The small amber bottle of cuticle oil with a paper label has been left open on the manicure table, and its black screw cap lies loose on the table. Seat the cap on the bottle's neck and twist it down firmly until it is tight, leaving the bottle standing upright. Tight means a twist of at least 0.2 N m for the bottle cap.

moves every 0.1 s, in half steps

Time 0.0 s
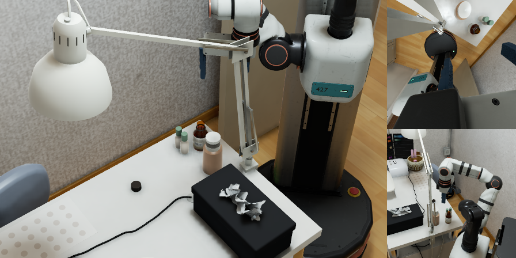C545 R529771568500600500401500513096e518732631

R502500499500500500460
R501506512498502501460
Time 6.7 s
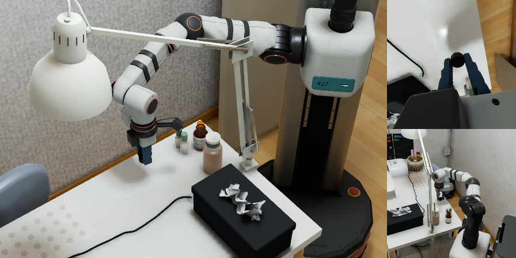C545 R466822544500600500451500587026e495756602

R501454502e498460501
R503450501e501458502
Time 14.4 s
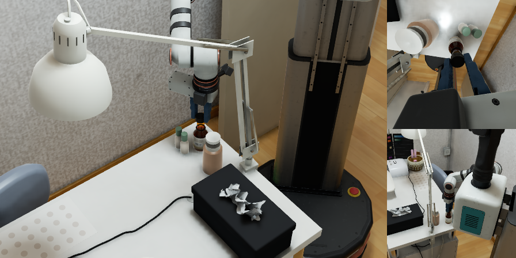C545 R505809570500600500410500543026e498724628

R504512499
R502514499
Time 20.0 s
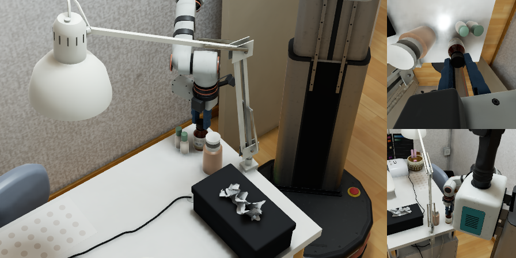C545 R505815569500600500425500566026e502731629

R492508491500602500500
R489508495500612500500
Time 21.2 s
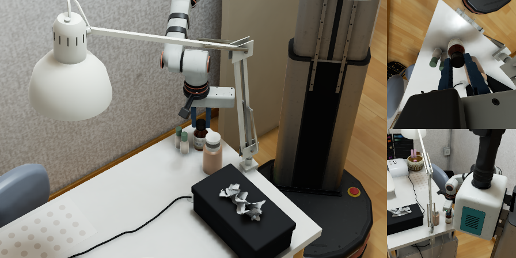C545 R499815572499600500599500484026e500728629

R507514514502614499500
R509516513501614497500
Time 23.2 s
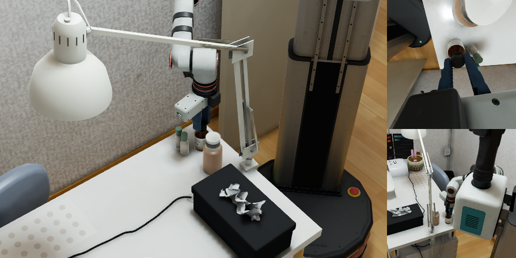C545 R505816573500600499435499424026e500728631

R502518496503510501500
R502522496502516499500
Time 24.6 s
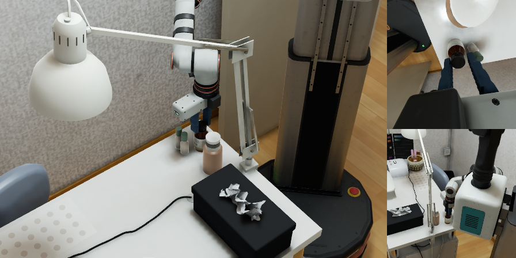C545 R505816572499600499425499434033e501729630

R502502499
R502498499
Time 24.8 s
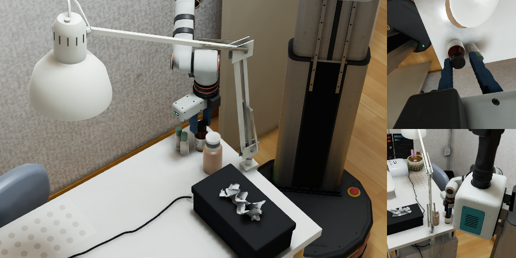C545 R505816572499600499425499434037e501729630

R503494501
R506486501
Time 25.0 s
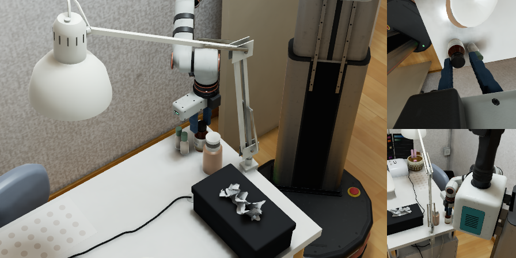C545 R506815573499600499425499434037e501729630

R504476499
R504466495
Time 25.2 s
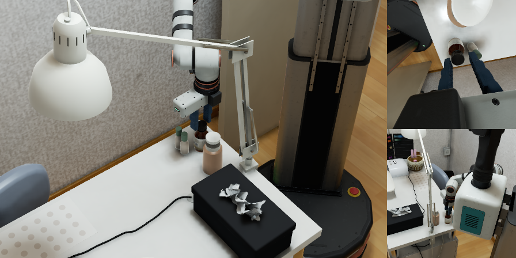C545 R506812572499600499425499434037e499725630

R499460481
R494456466
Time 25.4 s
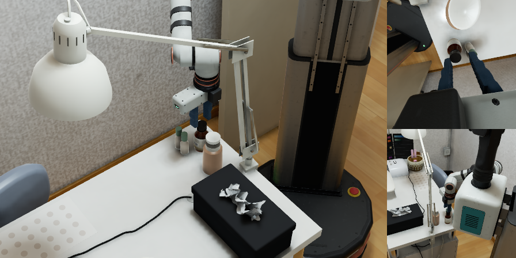C545 R505807570499600499425499434037e497721628

R479450451
R467452445
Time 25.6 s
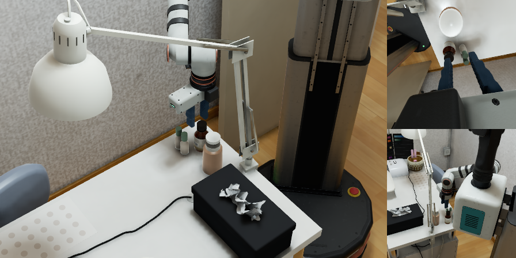C545 R502802564499600499425499434037e496720625

R467464455
R475476471
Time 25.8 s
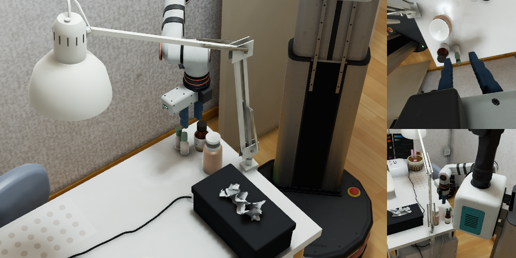C545 R499798560499600499425499434037e496722623

R489488488
hold
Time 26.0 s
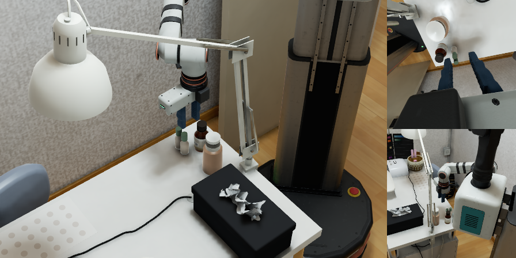C545 R498797559499600499425499434037e496722622

R503500501
R502500499
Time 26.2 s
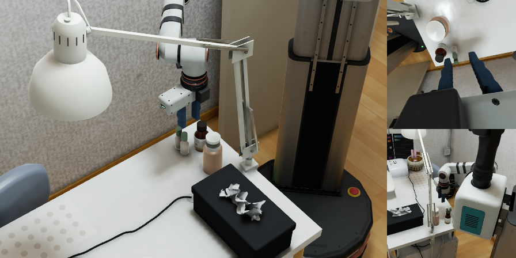C545 R498797559499600499425499434037e496722622

hold
hold
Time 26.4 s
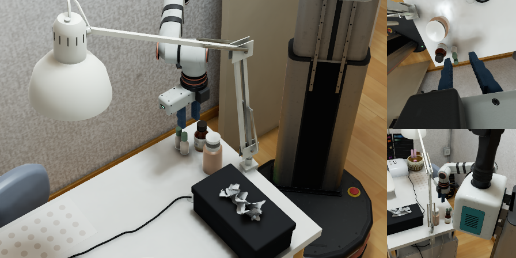C545 R498797559499600499425499434037e496722622

hold
hold
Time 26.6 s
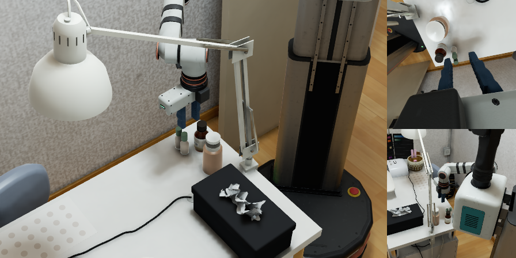C545 R498797559499600499425499434037e496722622

hold
hold
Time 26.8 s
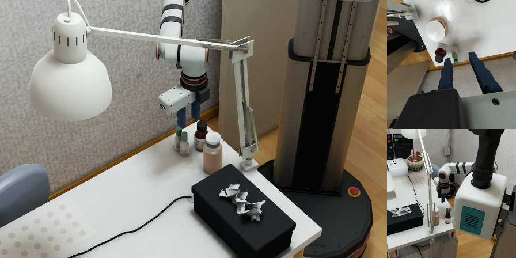C545 R498797559499600499425499434037e496722622

done
